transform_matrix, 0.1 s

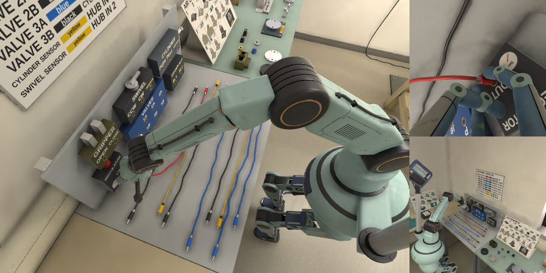R 630 251 70, 42 0 -91, 91 0 42, 29, tips 0 29 102, 17 9 147, -17 9 146. Base. Camera 312 435 787, 17 -49 -86, -94 -34 1
matrix: -0.002 0.907 0.422 0.630 1.000 0.004 -0.004 0.251 -0.005 0.422 -0.907 0.070; gripper: 0.029; thumb: 0.000 0.029 0.102; index: 0.017 0.009 0.147; middle: -0.017 0.009 0.146
base: 0.000 0.000 0.000

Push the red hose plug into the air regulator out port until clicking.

matrix: -0.002 0.907 0.422 0.623 1.000 0.004 -0.004 0.252 -0.006 0.422 -0.907 0.070; thumb: 0.000 0.028 0.102; index: 0.017 0.009 0.146; middle: -0.018 0.009 0.146
